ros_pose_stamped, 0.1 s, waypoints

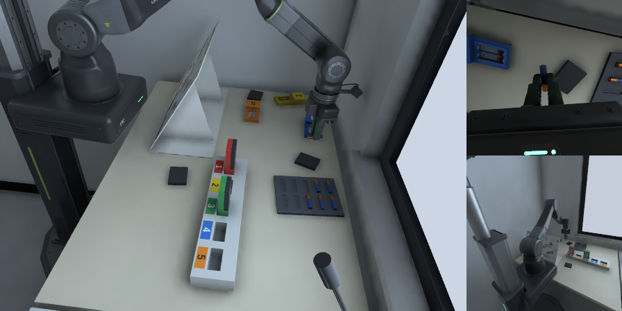R 710 74 69, 0 0 -100, 36 -93 0, 9. Base. Camera 593 -806 675, -11 76 -64, 98 19 5
pose: {position: {x: 0.7104, y: 0.0743, z: 0.0685}, orientation: {x: -0.983, y: -0.182, z: 0.000, w: 0.000}}
gripper: {position: 0.0092}
base: {forward: 0.0000, left: 0.0000, turn_left: 0.000}

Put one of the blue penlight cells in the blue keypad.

pose: {position: {x: 0.7152, y: 0.1377, z: 0.0680}, orientation: {x: -0.874, y: -0.485, z: -0.003, w: 0.002}}
gripper: {position: 0.0002}
base: {forward: -0.0003, left: 0.0000, turn_left: 0.000}
